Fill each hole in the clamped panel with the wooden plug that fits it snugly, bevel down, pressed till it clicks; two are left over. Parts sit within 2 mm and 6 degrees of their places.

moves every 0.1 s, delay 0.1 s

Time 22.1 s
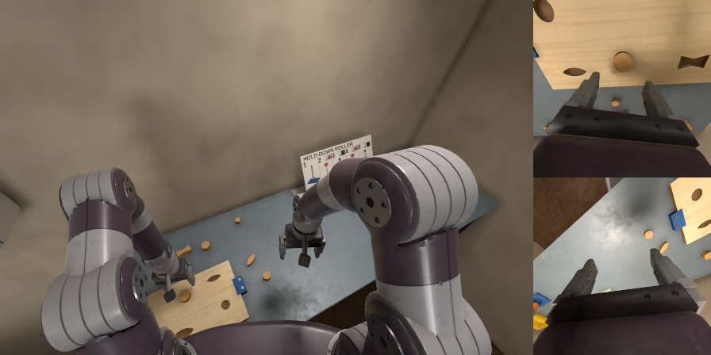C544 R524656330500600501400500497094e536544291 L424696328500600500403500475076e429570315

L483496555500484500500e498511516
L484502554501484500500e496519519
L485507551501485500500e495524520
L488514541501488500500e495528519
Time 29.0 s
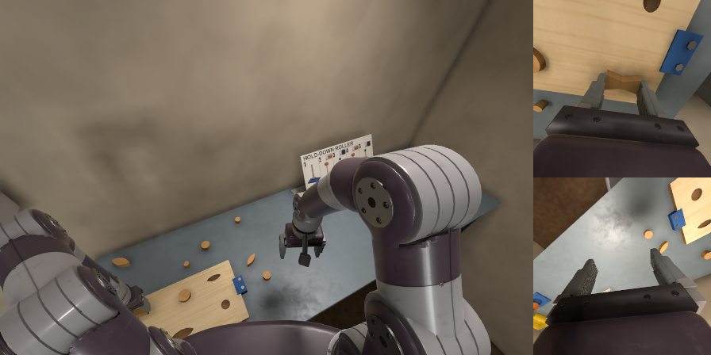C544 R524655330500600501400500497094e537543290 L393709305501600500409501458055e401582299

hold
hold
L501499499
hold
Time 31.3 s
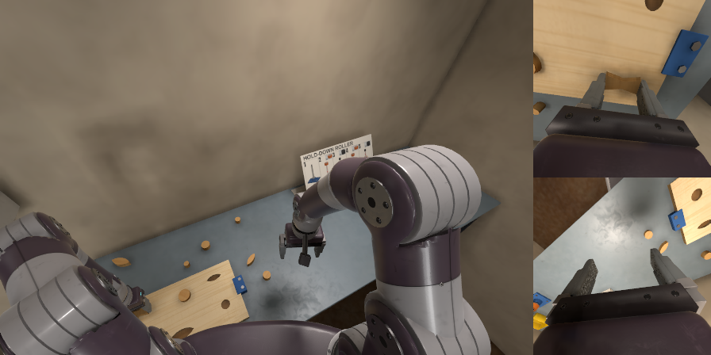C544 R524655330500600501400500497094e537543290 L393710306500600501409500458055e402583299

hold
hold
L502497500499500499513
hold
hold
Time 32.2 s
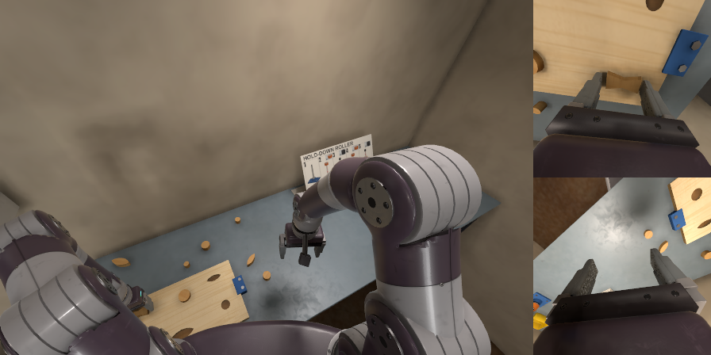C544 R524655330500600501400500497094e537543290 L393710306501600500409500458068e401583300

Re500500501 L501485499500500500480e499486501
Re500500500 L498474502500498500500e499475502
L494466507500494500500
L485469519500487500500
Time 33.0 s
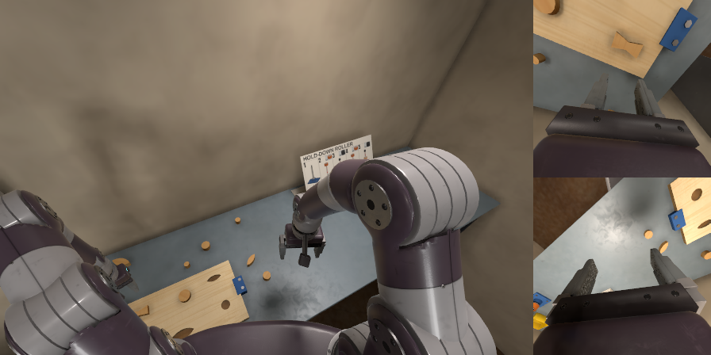C544 R524656330500600501400500497094e537544290 L381695320501600500427500431048e402573303

L467498540500475500500
L467499540501475501500
L467500539501475501500
L468504538501476501500
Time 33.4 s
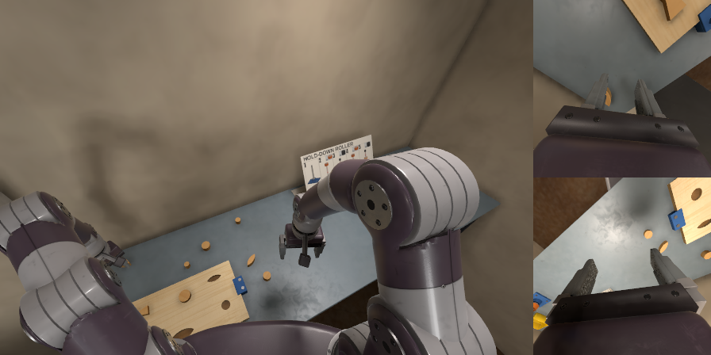C544 R524656330500600501400500497094e537544290 L367695337501600499458500409048e398583309

L471509535501477501500
L478516526501483501500
L486520517501490501500
L493517508501496501500
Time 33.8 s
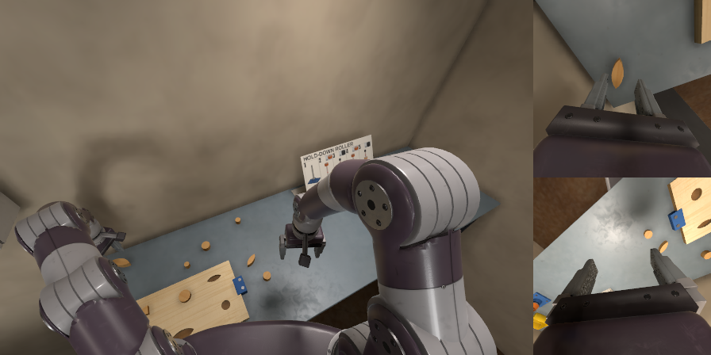C544 R524656330500600501400500497094e537544290 L357699349501600499484499401048e395596313

L498511502501499501500
L501505500
hold
L501499499
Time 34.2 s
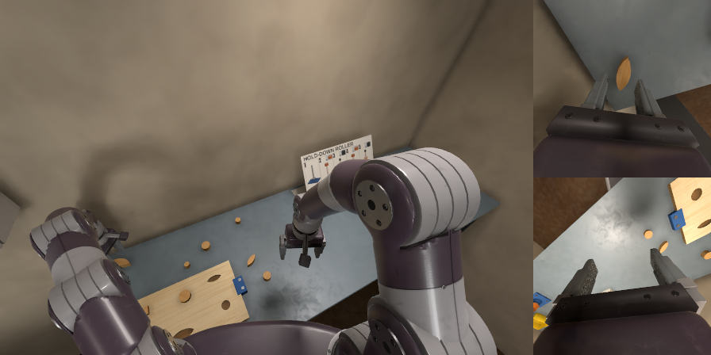C544 R525656330500600501400500497094e537544290 L355704352501600499488499401048e394603315

hold
hold
hold
L500504498
L499509498
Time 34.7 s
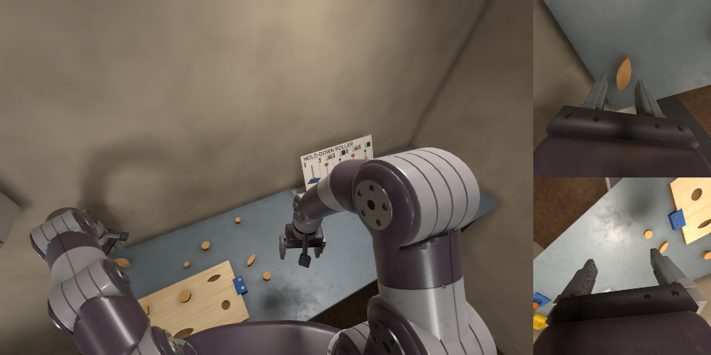C544 R524656330500600501400500497094e537544290 L355705352501600500487500401048e394603315

L499516498501501500500
L500519499
L501516499500501500500
L501509499
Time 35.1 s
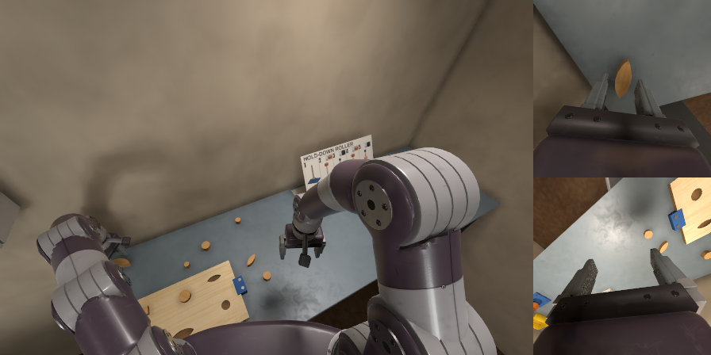C544 R525656330500600501400500497094e537544290 L355712351501600500486500401048e393608315

L501504499
hold
hold
L501499499500500500460
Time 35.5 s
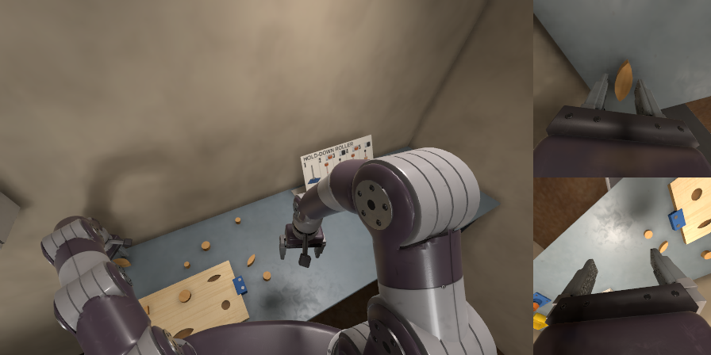C544 R525656330500600501400500497094e537544290 L355714351501600500486500401048e393611315

L501499499500500500460
L501499499501500500460
L501499499501500500490
L501499499500500500490
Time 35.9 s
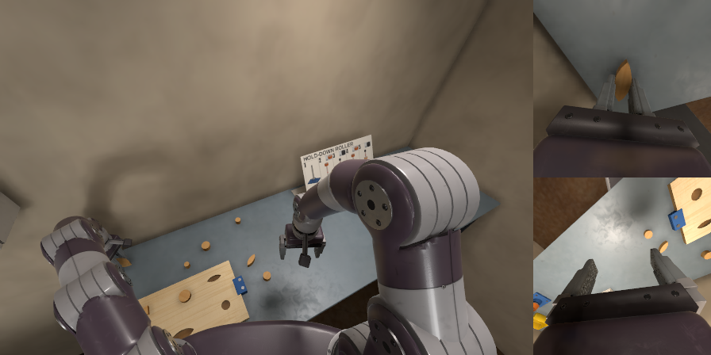C544 R524656330500600501400500497094e537544290 L355714351501600500486501401026e393611315

L501499499500500500490
hold
hold
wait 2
L501492499
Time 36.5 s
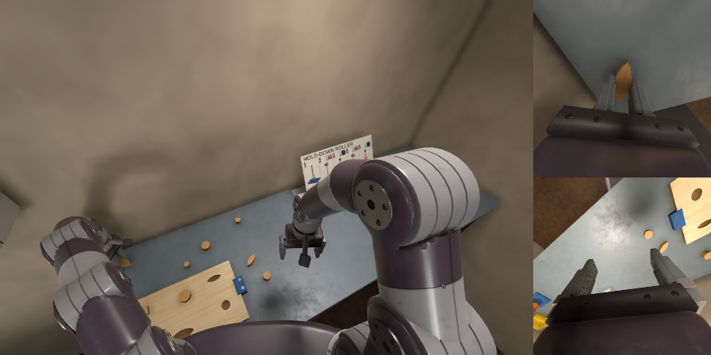C544 R524656330500600501400500497094e537544290 L355714351501600500486500401026e393611315

L501484499
L501471499
L502462498
L502459499
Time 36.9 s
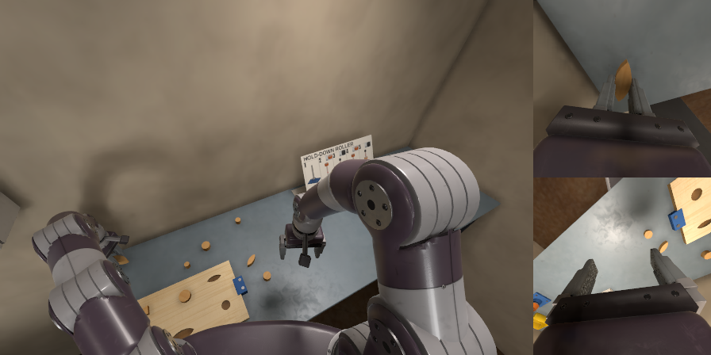C544 R525656330500600501400500497094e537544290 L355706351501600501486501401026e394605314

L501464499499500500500
L501474499
L501483499
L501492499
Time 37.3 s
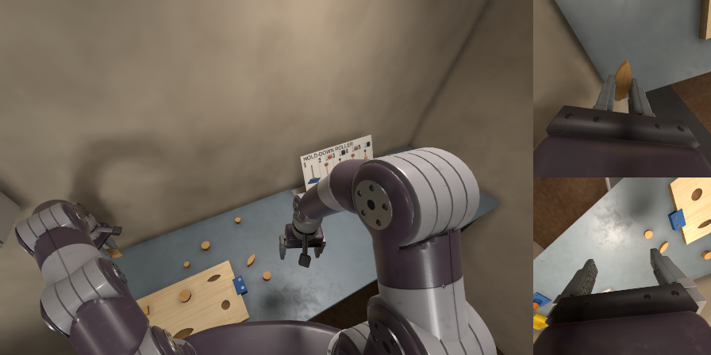C544 R524656330500600501400500497094e537544290 L355693351501600500486500401026e395594313

hold
hold
hold
B498497501
B492488503
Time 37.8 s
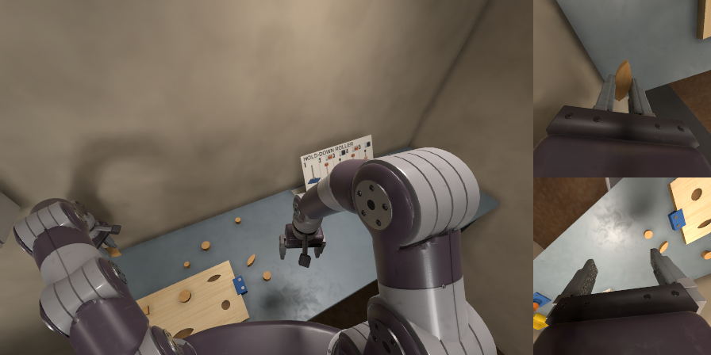C544 R525656330500600501400500497094e537544290 L355692351501600500486500401026e395593313

B483476505
B475464507
B469456509
B466452510
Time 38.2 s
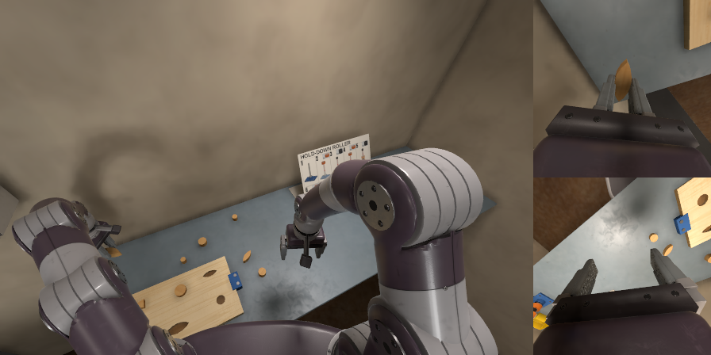C544 R526656329500600500400500497094e540544288 L356693350501600500486500401026e398592311

B466452510
B470456509
B475464508
B482475506
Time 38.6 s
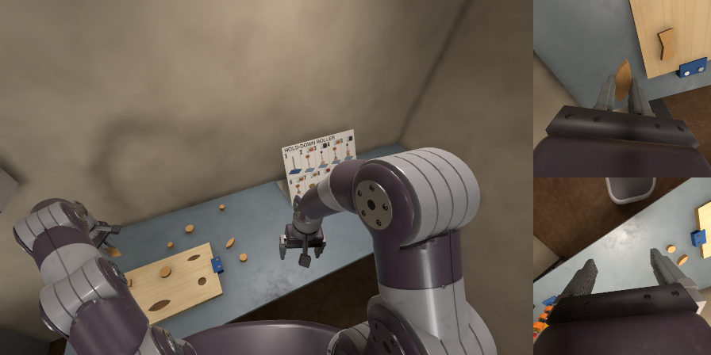C544 R524656331500600501400500497094e536544291 L354692352501600500486500401026e394593314

B491488503
hold
hold
hold
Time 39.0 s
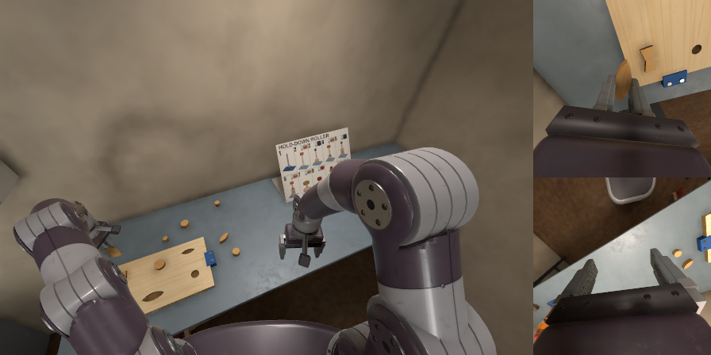C544 R524656331499600501400499497094e535544291 L354691352500600500486500401026e394593314

hold
hold
hold
hold
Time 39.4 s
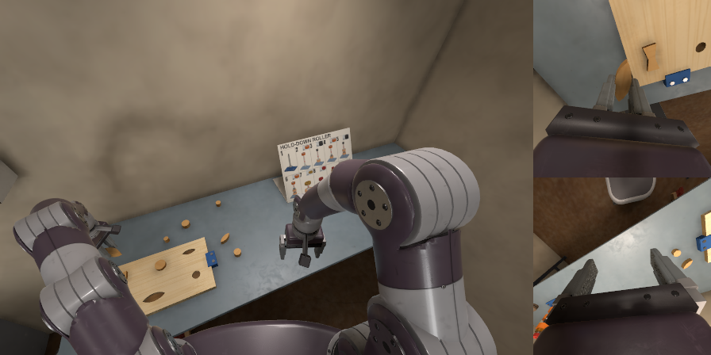C544 R525656330500600501400500497094e537544290 L355692351501600500486500401026e396593313

hold
hold
hold
L507498495
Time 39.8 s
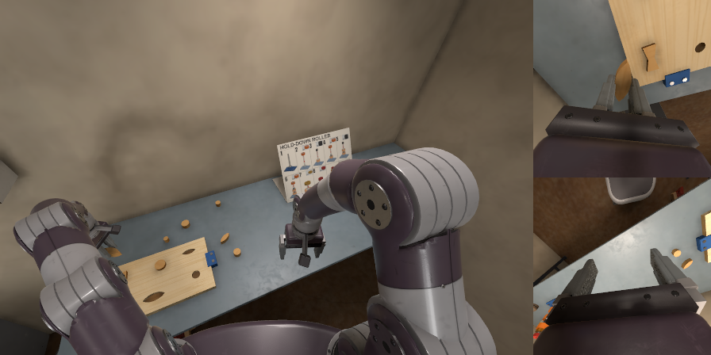C544 R525656330500600501400500497094e537544290 L355692351501600500486500401026e396593313

L515499489500498500500
L526500482500493500500
L536501474500489500500
L543501469500486500500
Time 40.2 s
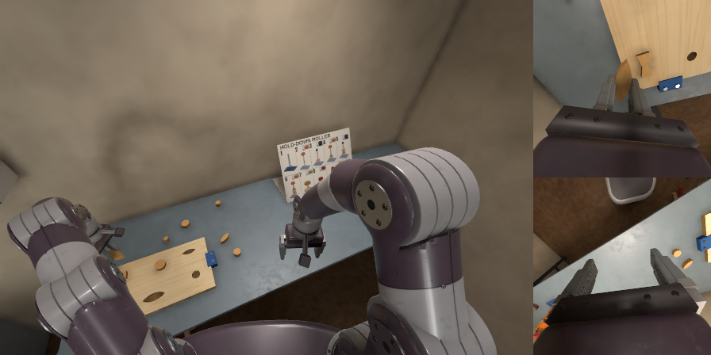C544 R525656330500600501400500497094e537544290 L362693346500600500493500400026e399584311

L546501467500484499500
L548502466499483499500
L548503466499483499500
L547505466500483499500
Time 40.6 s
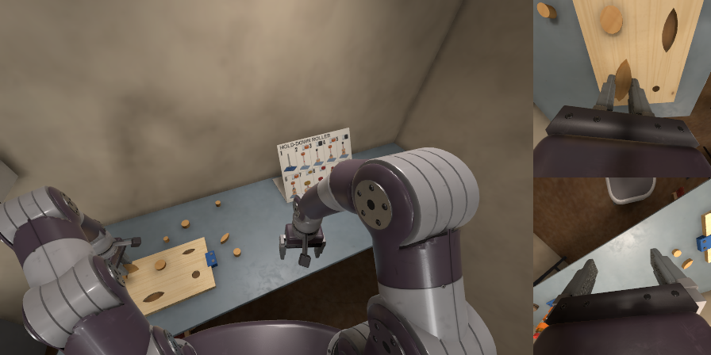C544 R524656330500600501400500497094e537544290 L378693334500600500513500401026e404576308

L544508468500484499500
L536513474500488499500
L525518482500492499500
L514517490
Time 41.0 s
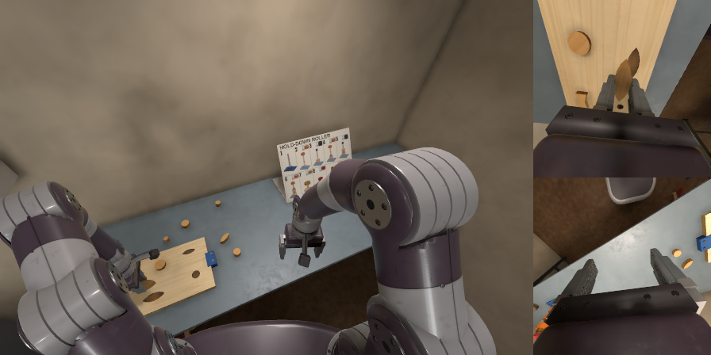C544 R524656330500600501400500497094e536544290 L396697321500600500534500406026e409572306

L505512496
L501506499
hold
L501499499
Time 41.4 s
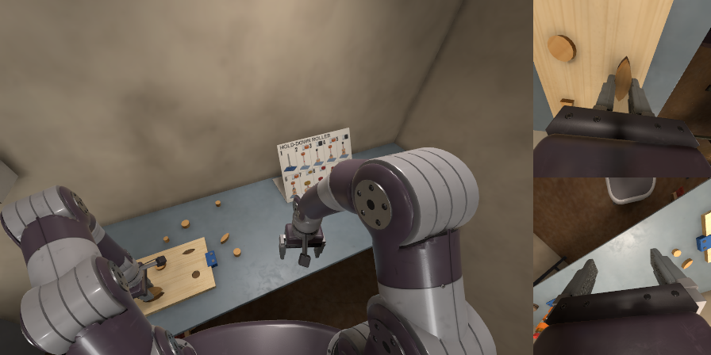C544 R524656330500600501400500497094e537544290 L399703318501600500537500407026e408577308

hold
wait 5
L501503498
L500507497
L500509498500499501500
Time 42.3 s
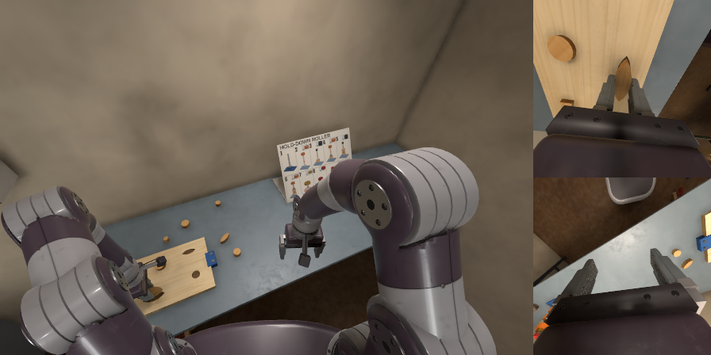C544 R524656330500600501400500497094e537544290 L399704318501600500537500407026e408577308

L500509499
L501507499
L501503499
L501501499
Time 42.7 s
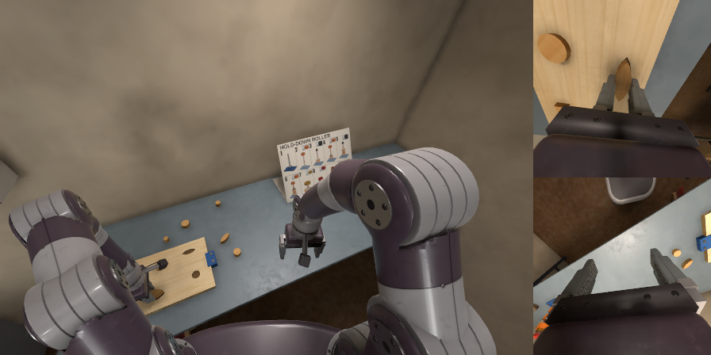C544 R524656330500600501400500497094e537544290 L399708318500600500538500408026e406581310

L501501499
L501501499
L501501499
L501502499
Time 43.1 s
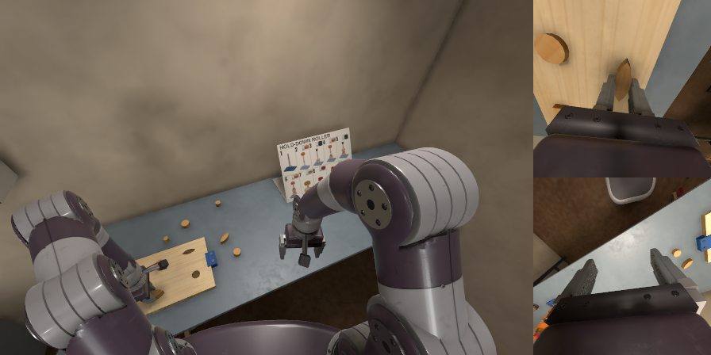C544 R524656330500600501400500497094e537544290 L399709318500600500538500408026e406582310

L501503499
hold
hold
hold
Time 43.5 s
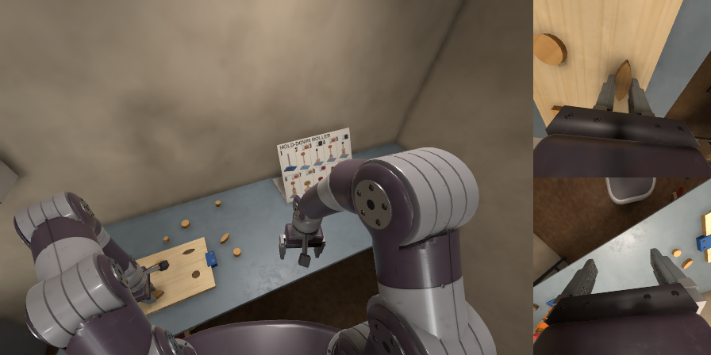C544 R524656330500600501400500497094e537544290 L399710318500600500538500408026e406583310

L501502499
L501505499
L501509499
L501512499
L501512499
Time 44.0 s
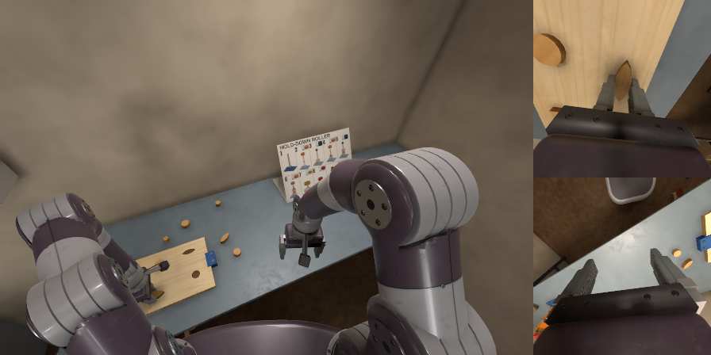C544 R524656330500600501400500497094e536544291 L398711318500600500538500408026e405585311

hold
hold
L501505499
L501501499
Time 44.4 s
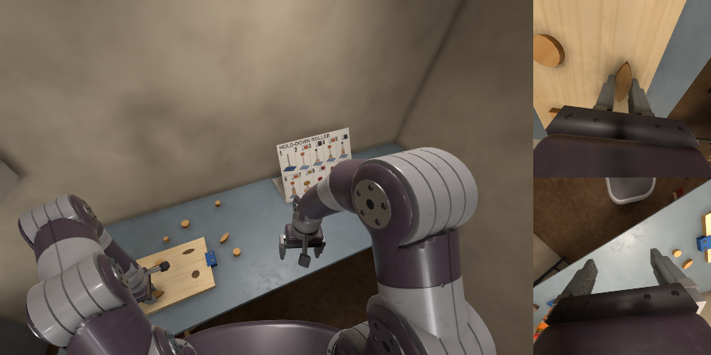C544 R524656330500600501400500497094e536544291 L398712319500600500538500408026e405585311

L501499499
L501497499
hold
hold
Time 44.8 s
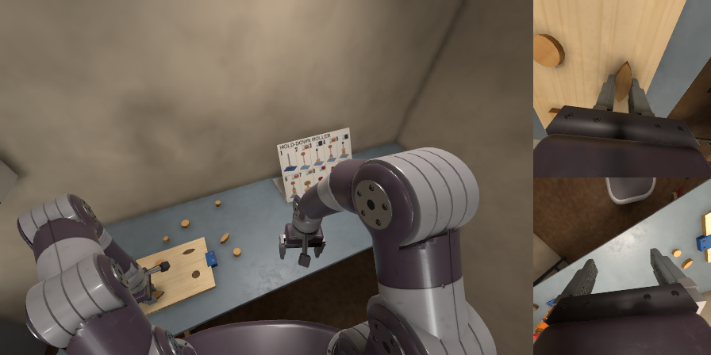C544 R524656330500600501400500497094e537544290 L399712318500600500538500408026e406585310

L501497499500501499514
hold
L501497499500500500500
L501499499
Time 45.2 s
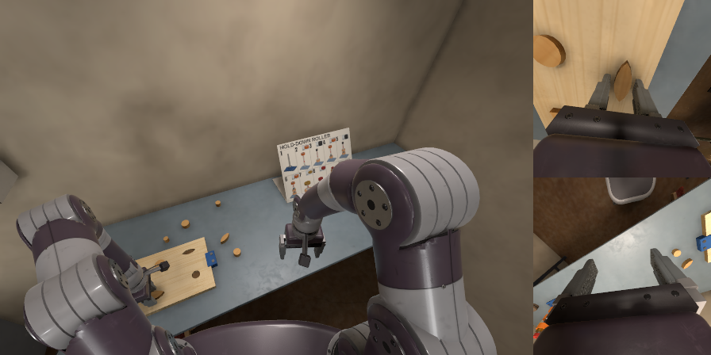C544 R524656330500600501400500497094e537544290 L399711318501600500538500407040e406584310

hold
hold
hold
L501493499
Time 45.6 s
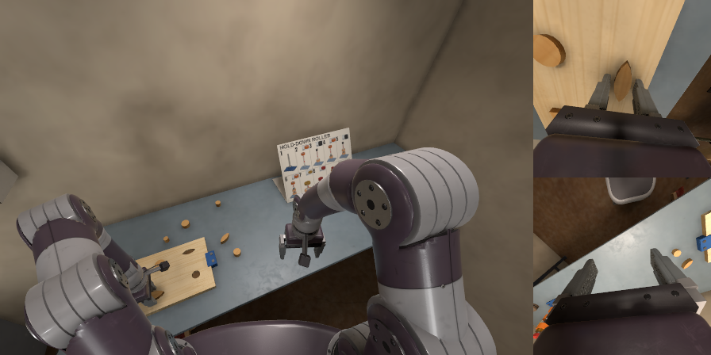C544 R524656330500600501400500497094e537544290 L399711318501600500538500407040e406584310

L501485499500501500510
L504474501500502500500
L509466504500505500500
L523468512499513500500
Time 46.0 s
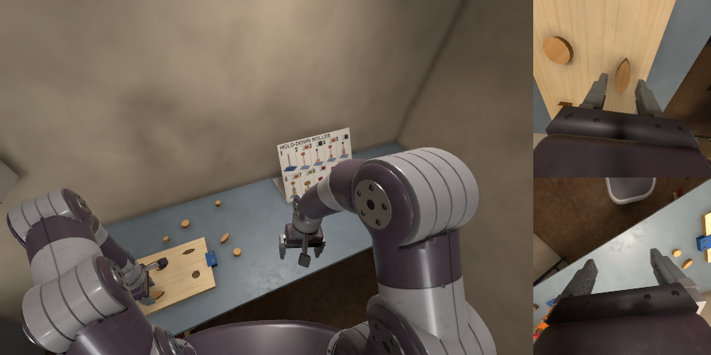C544 R524656330500600501400500497094e537544290 L401702319500600500535500406050e410575308

L536475520499522500500
L543486526500527500500
L546494528500529499500
L547498528500530499500
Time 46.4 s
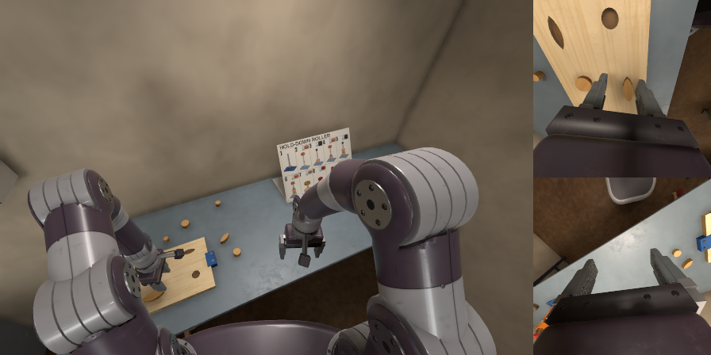C544 R524656330500600501400500497094e536544290 L414695327500600499505499400050e420570311

L547499527500530499500
L547499527500530499500
L547499527500531499500
L547499528501531499500
